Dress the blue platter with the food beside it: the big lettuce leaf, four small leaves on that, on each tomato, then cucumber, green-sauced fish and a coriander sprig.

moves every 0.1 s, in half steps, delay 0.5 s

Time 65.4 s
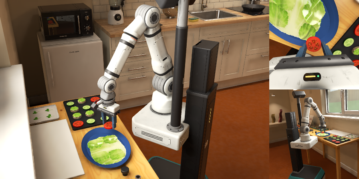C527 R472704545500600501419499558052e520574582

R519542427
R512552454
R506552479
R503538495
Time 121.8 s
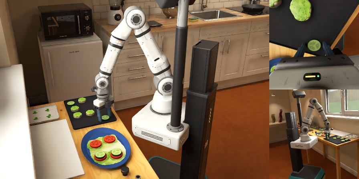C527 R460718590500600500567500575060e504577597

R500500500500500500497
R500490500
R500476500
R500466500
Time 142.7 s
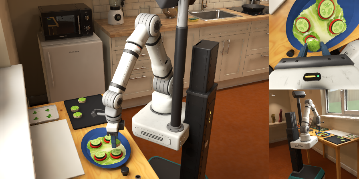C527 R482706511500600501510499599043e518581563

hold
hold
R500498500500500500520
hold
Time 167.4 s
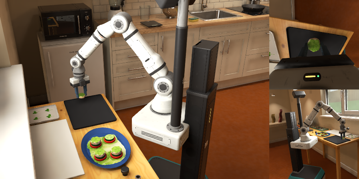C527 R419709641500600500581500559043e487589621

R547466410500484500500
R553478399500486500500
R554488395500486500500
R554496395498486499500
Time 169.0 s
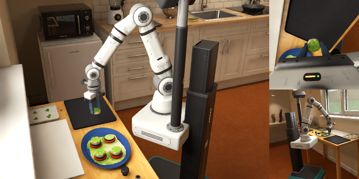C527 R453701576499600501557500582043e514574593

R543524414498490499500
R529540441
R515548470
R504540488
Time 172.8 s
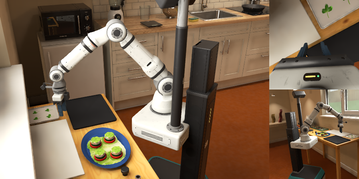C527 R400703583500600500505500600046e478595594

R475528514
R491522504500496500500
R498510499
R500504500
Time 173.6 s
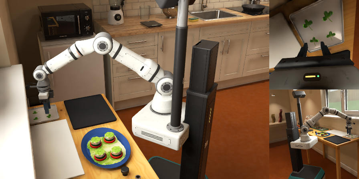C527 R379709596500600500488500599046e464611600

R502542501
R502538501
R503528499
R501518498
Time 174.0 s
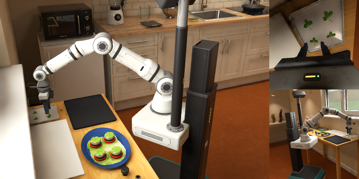C527 R379710596500600500488500599046e463611600

hold
R500504500
hold
hold
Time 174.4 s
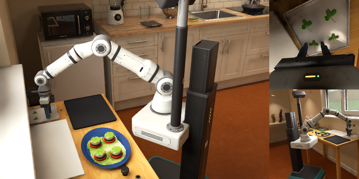C527 R380718596500600500488500599046e461614600

R500502500
R502500501
hold
R503500499500500500460
R500500500500500500460
R498500499500500500460
R498500499502500501460
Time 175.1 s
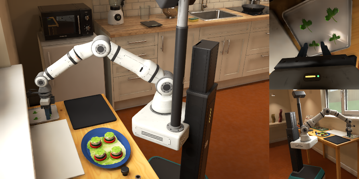C527 R380718596500600500488500599046e461614600

hold
hold
hold
hold
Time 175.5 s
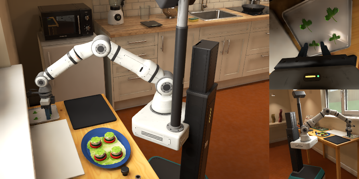C527 R380718596500600500488500599035e461614600

R500498500
R500488500
R500478500
R500466500
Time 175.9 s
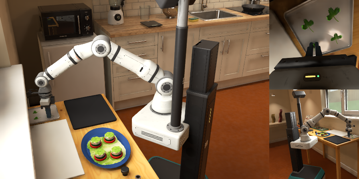C527 R380718596500600500488500599002e461614600

R500464500
R500468500
R500478500
R500490500
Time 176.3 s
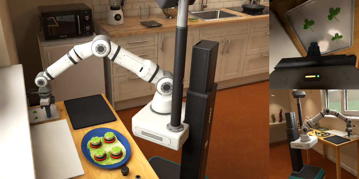C527 R380717596500600500488500599002e462613600

hold
hold
hold
hold
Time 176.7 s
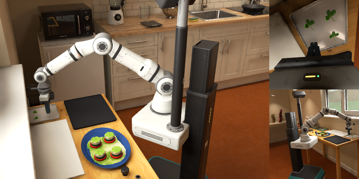C527 R380710596500600500488500599002e464611600

R515482487
R531462473
R554444455500500500500
R569446443
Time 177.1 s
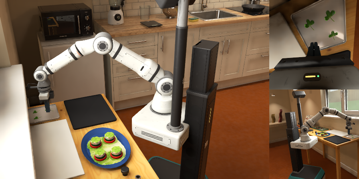C527 R380709596500600500488500599002e464611600

R580460433
R585476428
R587490427
R588496426
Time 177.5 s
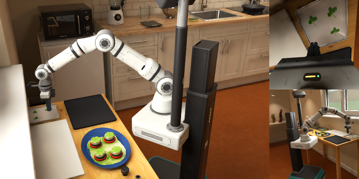C527 R385703591499600500488500599002e470604598

R588498426
R588500426
R588500426
R587500425
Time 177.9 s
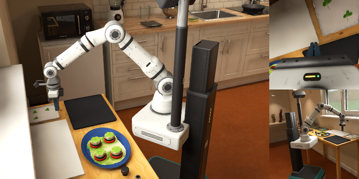C527 R402697577500600500488499599002e482592592

R587498425
R588500426
R588500426
R587500427
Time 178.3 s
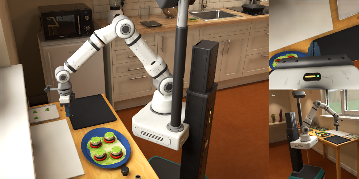C527 R421697561500600500488500599002e493585586

R586500426
R586500426
R587498425
R588498426
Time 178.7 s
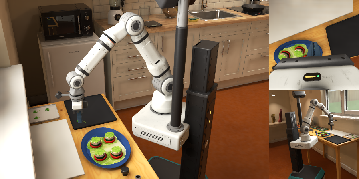C527 R439697546500600500488500599002e503581581

R588500426
R586502426500500500500
R579512430
R570526441
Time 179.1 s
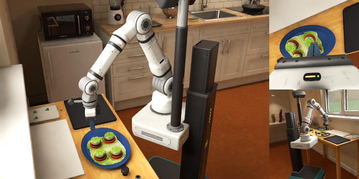C527 R457697530500600500488500599002e512578576

R545542460
R523548480
R508538493
R501524498
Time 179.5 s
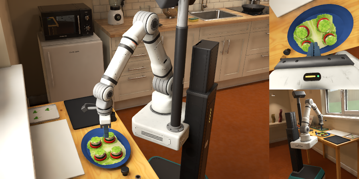C527 R475698515499600501488499599002e519578570

R500510500
hold
hold
hold
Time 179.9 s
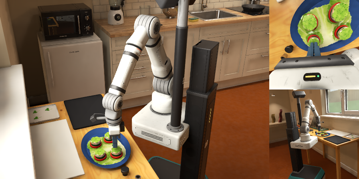C527 R481707509500600500488500599002e518581563

hold
R498500499500500500511
hold
hold
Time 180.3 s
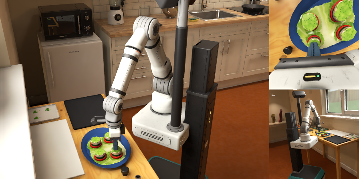C527 R481708509500600500488500599002e518582562

hold
R502498501500500500517
hold
R500500500
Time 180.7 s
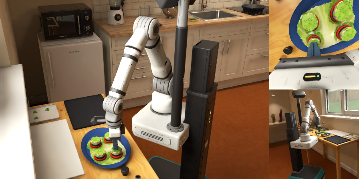C527 R481708509500600500488500599009e517582562

hold
hold
hold
R498478504
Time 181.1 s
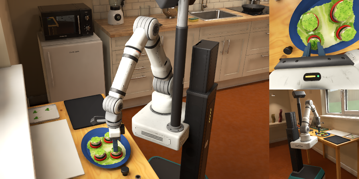C527 R481708509500600500488500599030e518582563

R490458511
R469450531
R445462553500500500516
R428480569500498500500
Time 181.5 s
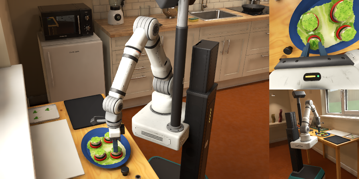C527 R481708509500600500488500599030e517582562

R422492575500496500500
R420498576500496500500
R420500576500496500500
R420500576502496501500
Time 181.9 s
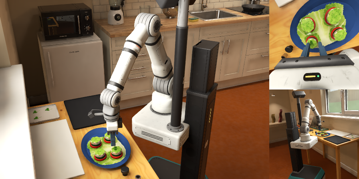C527 R475700515500600500488500599032e518578570

R420500576502494501500
R420500576
R419502578500496500500
R420500576500496500500
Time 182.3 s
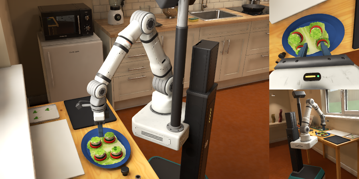C527 R459699531500600499485501599046e512578576

R420500576502496501500
R418500575502496501500
R418500575502496501500
R420500576500496500500
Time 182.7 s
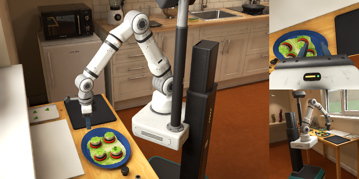C527 R442699547500600500482500598046e505580581

R420500576500494500500
R420500576
R418500575501496503500
R420500576501496503500
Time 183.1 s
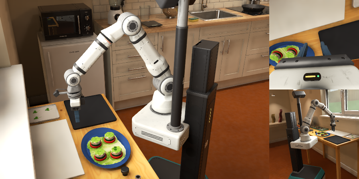C527 R425699563501600500479500598046e495584587

R420500576500496500500
R419500578500496500500
R419500578502496501500
R420500576502496501500
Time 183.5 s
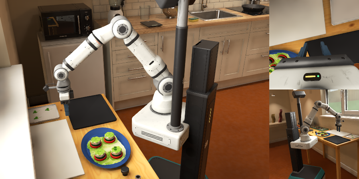C527 R408699579500600500476500597046e485589593

R421502574500496500500
R424510572499496502500
R429522565501496503500
R451536545502496501500
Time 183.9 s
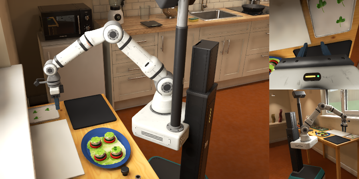C527 R392699595501600500473500596046e475598600

R472546524500496500500
R491540509
R496526503
R500512500
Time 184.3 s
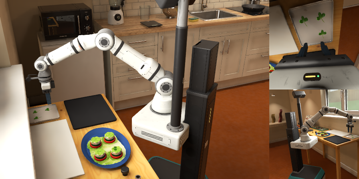C527 R376701610500600500470500595046e464611607

hold
hold
hold
R499512506
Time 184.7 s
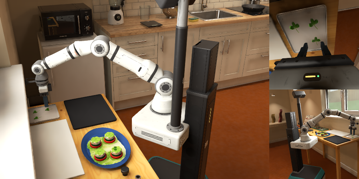C527 R372709613501600500468500595046e460617609

R499526511
R499536511
R499536506
R501528503
R502516501502500501460
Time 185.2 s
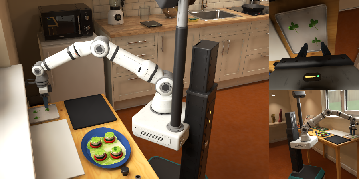C527 R372709613500600500468500595046e459618609

R502508501502500501460
R500504500500500500460
R500502500500500500490
R500500500500500500490
